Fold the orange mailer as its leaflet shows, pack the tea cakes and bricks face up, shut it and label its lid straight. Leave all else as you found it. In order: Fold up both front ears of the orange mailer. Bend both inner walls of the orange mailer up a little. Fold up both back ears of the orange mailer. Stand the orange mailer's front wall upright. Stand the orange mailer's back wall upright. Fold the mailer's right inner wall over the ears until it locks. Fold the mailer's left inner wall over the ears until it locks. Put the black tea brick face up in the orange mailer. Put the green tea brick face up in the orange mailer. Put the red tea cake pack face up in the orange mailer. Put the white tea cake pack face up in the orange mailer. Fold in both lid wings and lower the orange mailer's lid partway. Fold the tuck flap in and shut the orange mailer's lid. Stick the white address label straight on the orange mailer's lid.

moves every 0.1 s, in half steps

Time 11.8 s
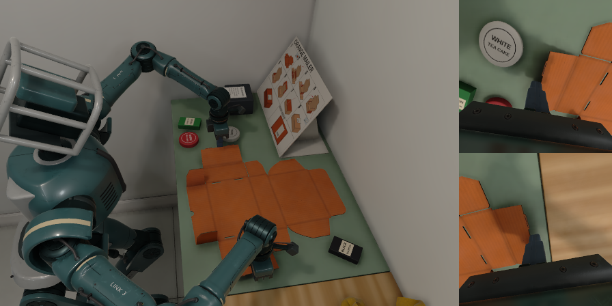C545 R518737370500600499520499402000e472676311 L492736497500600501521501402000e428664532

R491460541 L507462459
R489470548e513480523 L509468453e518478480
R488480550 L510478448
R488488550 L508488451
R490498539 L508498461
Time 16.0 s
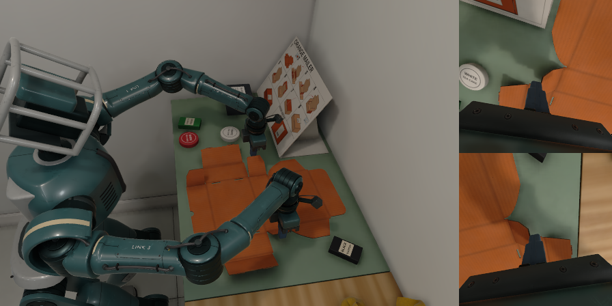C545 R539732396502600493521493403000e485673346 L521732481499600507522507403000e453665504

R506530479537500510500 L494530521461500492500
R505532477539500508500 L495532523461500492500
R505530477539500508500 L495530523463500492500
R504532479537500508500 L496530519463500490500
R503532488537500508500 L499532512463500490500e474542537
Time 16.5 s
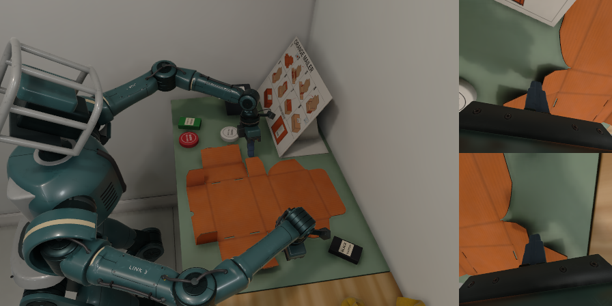C545 R540740390494596527521528406000e482683331 L520740487506596473521472406000e445675519

R500526504531500506500 L502526498469500494500e486534520
R498514514527500507500 L504514485473500495500e489526511
R495492523525500505500 L505492477475500495500
R495474525525500505500 L505474475475500495500
R492464533519500504500 L506464467481500496500
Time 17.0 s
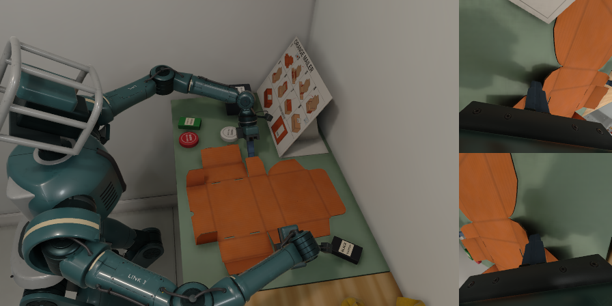C545 R539741394489585551518552417000e481689328 L521741483511585449518448417000e442682523

R490464539 L508464461
R489468546498500500500 L509468453502500500500
R490478550490500497500 L510476450510500501500
R488488552481500496500 L512490448519500504500
R488498554477500495500 L512498448523500505500e535472454
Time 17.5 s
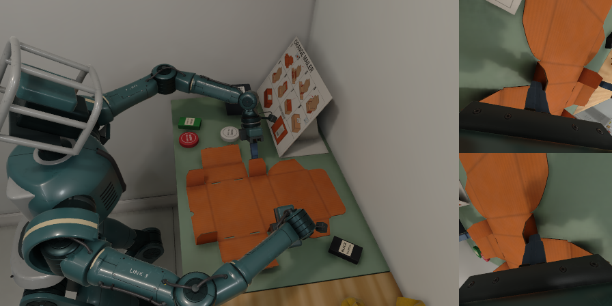C545 R536734406490587548518549415000e483686333 L524734471511587452519451415000e446677518

R488508552473500495500 L510510448527500507500e536472445
R490518550471500493500 L511518452529500507500e535476440
R491528541471500493500 L509528459529500507500
R492536535469500494500 L508536465531500506500
R495538523471500493500 L505536475529500505500
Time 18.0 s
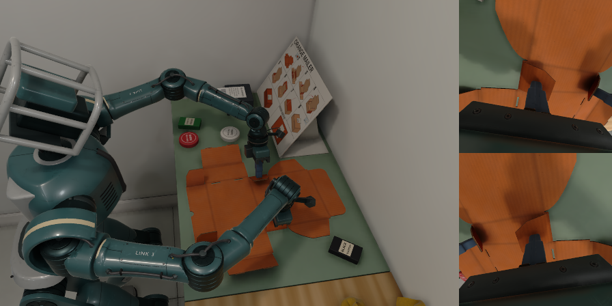C545 R534739418495597524521524405000e486682349 L526739459505597476521476405000e456673502

R499526512475500495500 L503526488525500505500
R503484488481500496500 L497484512519500504500
R508444463490500497500 L492444539510500503500
R514438432494500499500 L486436568506500501500e476458537
R517458423494500499500e492472453 L482458575506500501500
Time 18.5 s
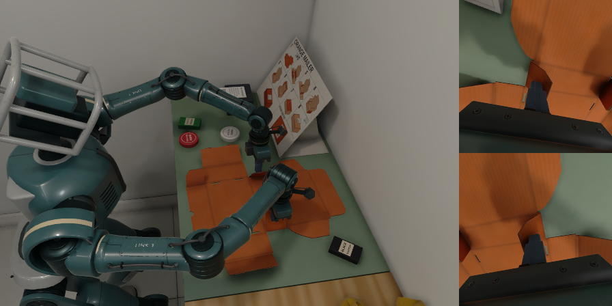C545 R535733412498600509521509403000e486676351 L525733465502600491521491403000e456667500

R514480446e494480468 L488480554
R504492479
hold
hold
hold
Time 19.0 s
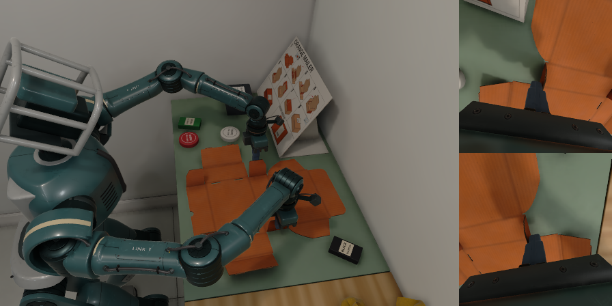C545 R537731405499600507521507403000e486674346 L523731472502600493521493403000e453665504

hold
hold
R484460504 L500474502500490500500
R463424510500500498500 L500452504500478502540
R437432529499500494500 L500454502502470502540
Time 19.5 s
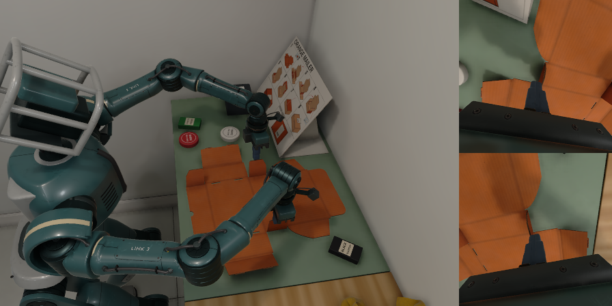C545 R533723406500600507521507403000e485670345 L523726473502600493529493404000e453663503

R419472548499500490500 L502478496502464502540
R410496561501500490500 L504492496500462502540
R409498563501500490500 L504494496500460500540
R407498563501500490500 L504496496502460500540e503488490
R409498563501500488500 L504498496502462502540
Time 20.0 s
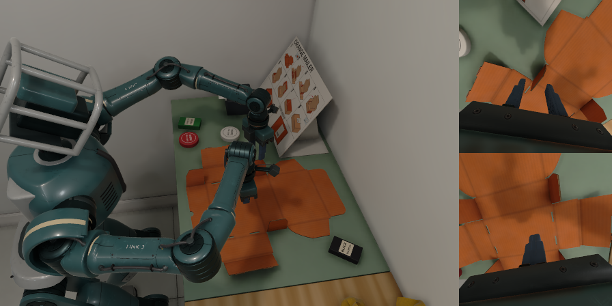C545 R510719421509599507522505403000e484664345 L524722472503600495560495420045e453660501

R406500561499500488500 L504498496500462502500
R408500561499500490500 L501498494500462502500
R404502561501502490500e497474559 L501498494500462502500
R404504557501502492500e493474563 L504500496500462502500
R402508556501500492500e490478572 L504502496500462502500
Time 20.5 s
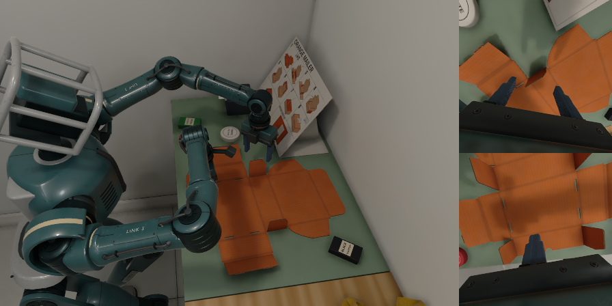C545 R488719435519598506521502402000e483658359 L525722470502600497582496442076e454659499

R404512553499500494500 L502502496502462502500
R403514552499500494500 L501500494502462502500
R405516551501500494500 L503502494500462500500
R421526545501500494500 L504506496500462500500e503492488
R443536533501500492500 L502508498502462502500
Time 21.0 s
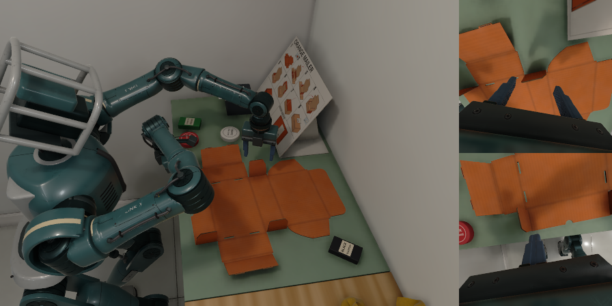C545 R461724450526596506521500402000e478655380 L525723469502600498598498478076e455658496

R470548520501500492500 L502510496502460502500
R493554509501500494500 L502516496500460502500
R506556501501500494500 L502526498500462502500
R508550501503500494500 L500536500500464502500
R504532502 L498552500500472502500
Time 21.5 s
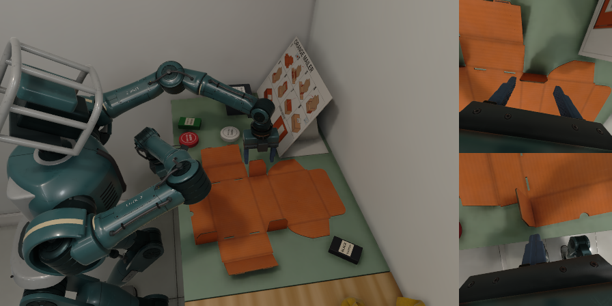C545 R458737453533594507521500402000e477660388 L526728468500600500599500513076e456660494

L500564500500482500500
L500568500
L500560500
L500546500500500500500
L500532500
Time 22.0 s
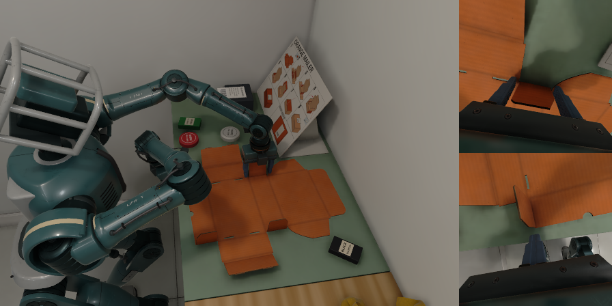C545 R458739453533594508521500402000e477661389 L525744468500600500598500521076e458668494

L500516500
hold
hold
hold
R517496504500500498500 L500512500
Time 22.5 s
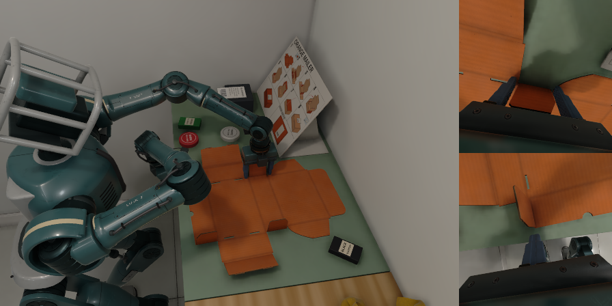C545 R458739453534594508521500402000e477661389 L525745468500600500598500522076e458669494

R531490506501500494500 L500514500
R535478508502500486500
R531470506505500475500
R533466508507500471500
R541470507506500469500
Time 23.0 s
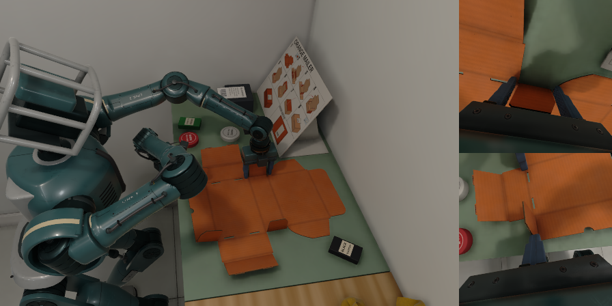C545 R466731455549586512522500402000e475656389 L525745468500600500598500522076e458669494

R547476507507502471500
R551482506505502473500
R551486504504500481500
R549488504502500486500
R547492505501502490500
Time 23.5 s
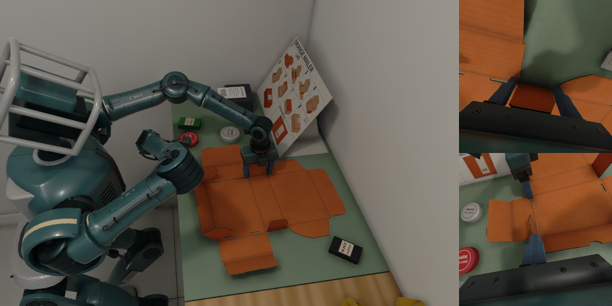C545 R477727456564575515522500402000e473651389 L526745468500600500598500522076e458669494

R547498505501502492500
R549506504501500492500
R545514505501500492500
R529516505
hold
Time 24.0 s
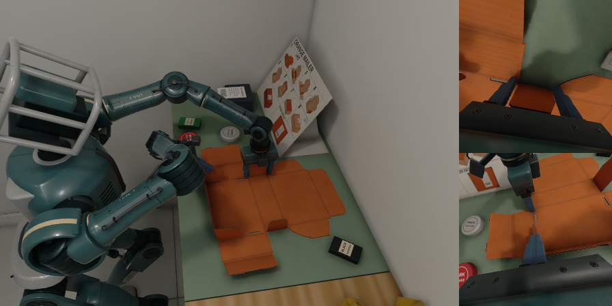C545 R486726457569571515521500402000e474652388 L526745468500600500598500522076e458669494

hold
hold
R502514498 L500476500
L496440500
R498514498 L486432498
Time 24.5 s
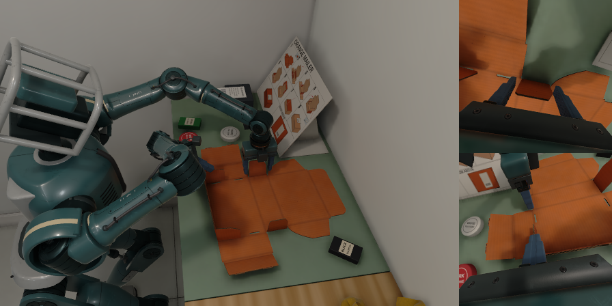C545 R486726457569570515521500402000e474652388 L525737468500600500598500521076e457666495

R498514498498500502500 L473458495
L469472494
L467472492
L460474488
L458480487
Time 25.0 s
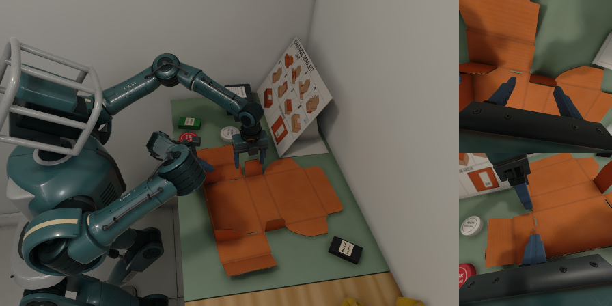C545 R486727457569570515521500402000e474652388 L516729466501600500598499521077e452657501

L458486487
L458490487
L458496487
L460502487
R498508498 L460508488e487484510
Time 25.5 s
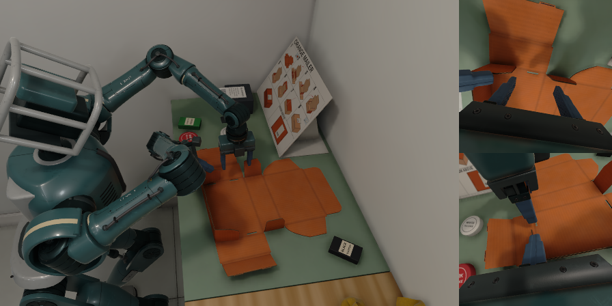C545 R486727457569570515521500402000e474652388 L505727462501600500598499521076e448652506

R496504498 L460514488500500500497
R485496496 L467516490
R477488495 L475514493
R481492496 L485510496
hold
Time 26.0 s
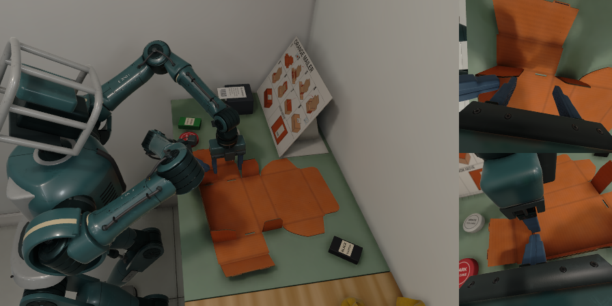C545 R482725457569571515521500402000e473651388 L499729460501600500598499521073e445650508

hold
hold
R500500500
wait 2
R492500499505496487524
R484502498506492479500
R486512498504492483500
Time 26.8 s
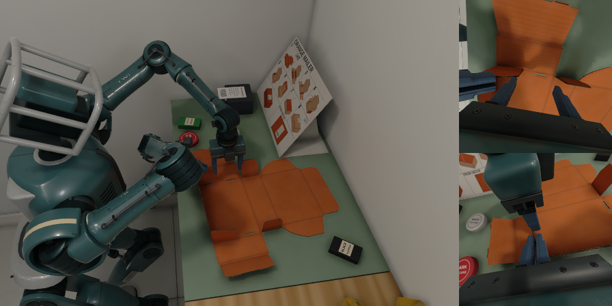C545 R481725456573565518524500403010e472650390 L499729460500600500598500521073e445650508

R496522498
R500524498500500498500
R500520500500500500476
R500510498
R502504496
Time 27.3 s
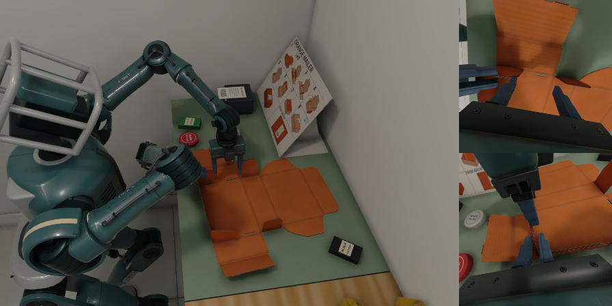C545 R480730456575563520526500403010e471652393 L499729460500600500598500521073e445650508

hold
hold
hold
R506504497498502504500 L498488502502502502507
R508508499497502510500 L502470504
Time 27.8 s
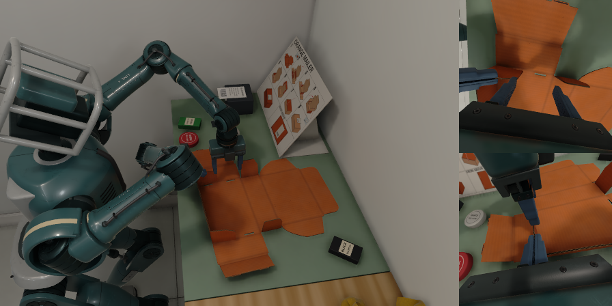C545 R480730456574564520526500403002e472652392 L498729460500600500598500521073e445650508

R508512501496500515500 L527466511500498500500
R508514501496500515500 L553474520
R506512501497500510500 L571486526500496500500
R502512500 L578496527500496500500e528520467
L567512524500496500500
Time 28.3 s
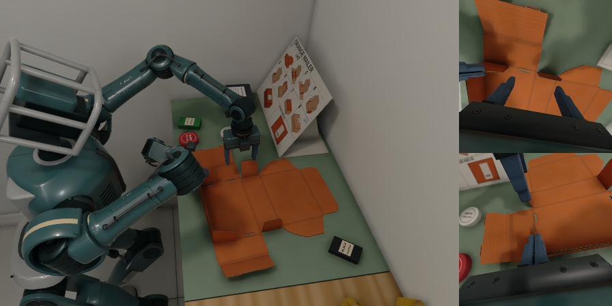C545 R482731456569570518526500403002e473653389 L512723465500600500597501524080e449653503

L546522517
L525518509500498498500
hold
hold
hold
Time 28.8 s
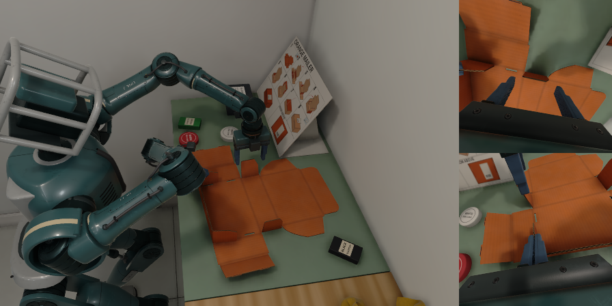C545 R482731456569570518526500403002e473653389 L518726468500600500597500525080e452656500

L502528502
L500554502500500500496
L490554499
L479534496
L475504493
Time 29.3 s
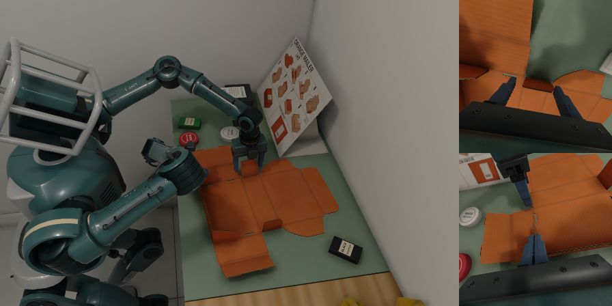C545 R482731456569570518526500403002e473653389 L516735467501600500597499525076e452660502

L471482491
L465470490500500502500e483468510
L460472488
L456478485
L454486481499500506489
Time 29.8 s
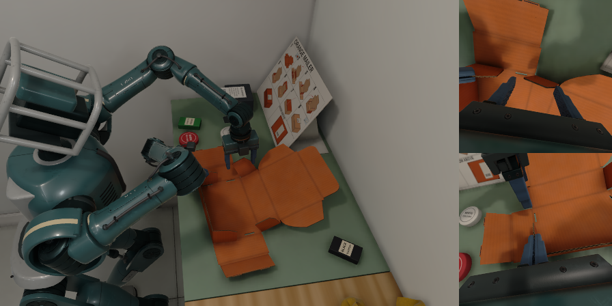C545 R481731456568571518526500403002e474653389 L509728465503600500597497526077e448653506

L453494479
L451502479499500506489
L454514481
L456522483
L464526488e496496502
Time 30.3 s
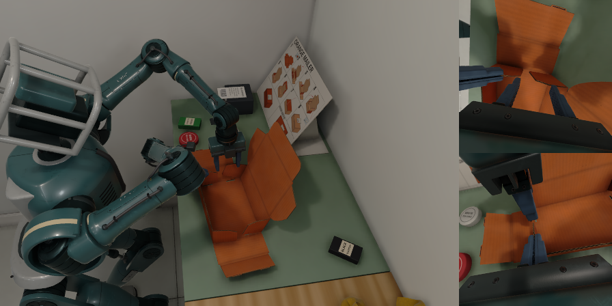C545 R481731456569570518526500403002e473653389 L498727460502600500597498526060e444649508

L471528491
L483524496
hold
hold
R504504500500500502513 L500516502
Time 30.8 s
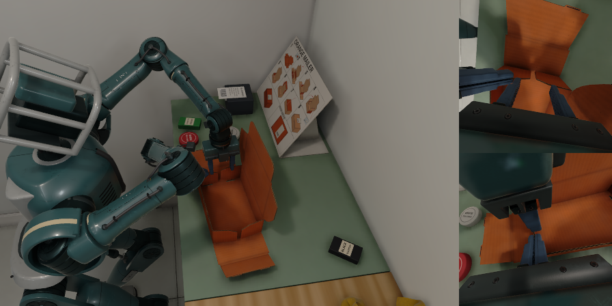C545 R481731456569570518526500403002e474653389 L494728459502600500597498526059e443648508

R500494498 L502518500
R476466485 L502520500
R450442466502500504500 L502522500500498502500
R460448436505496511500 L500524500
R484468413510494519500e523470383 L500526500
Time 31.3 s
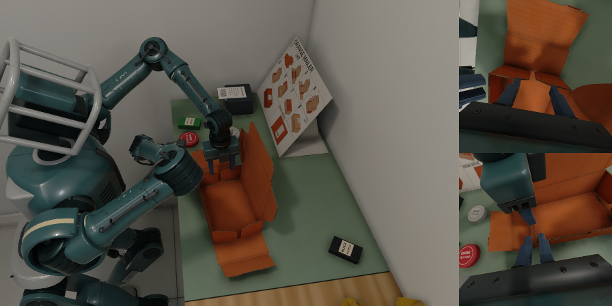C545 R474721448566572521527503404015e474646381 L494728458502600501596498527059e444648508

R506488399513492525500e527490348 L500526500498500504500
R516498393513492529485
R518502391513490529500
R518502393513490529500
R518500393513492529500
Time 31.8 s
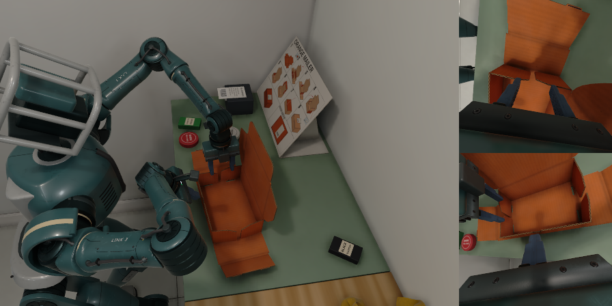C545 R476720421544582535532522408000e476650335 L494729458502600501596498527059e444648508

R520500393511492529500
R524502397513492527500e407562338
R535504399513492527500 L498526502
R554510413513492527500
R572518425511490527500
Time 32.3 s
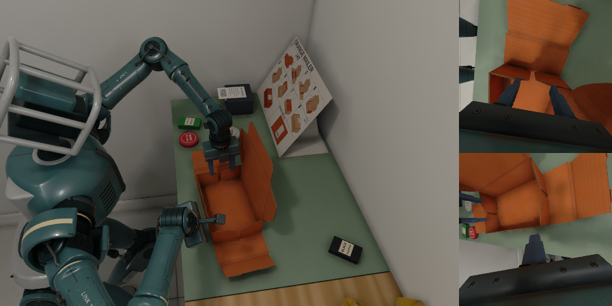C545 R483720394520585549530542415000e454667295 L494729458502600501596498527059e444648508

R583522434511490525500
R583522438511492523500
R583522438511492523500
R585522438513492525500
R586522440513492523500
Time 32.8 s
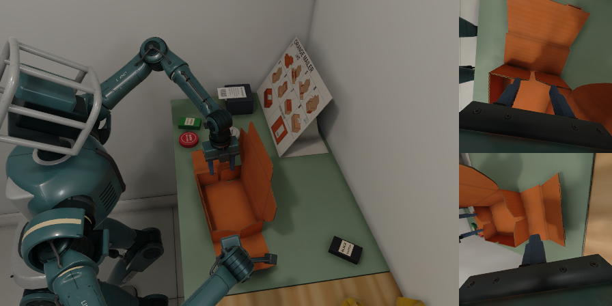C545 R505726377496580559525558423000e453674294 L494729458502600501596498527059e444647508

R584524444510492521500
R562532461508494515500e539538528
R540538477505496509500e524568519 Le506514501
R526544483503498508500e516586516
R517548492e510580515
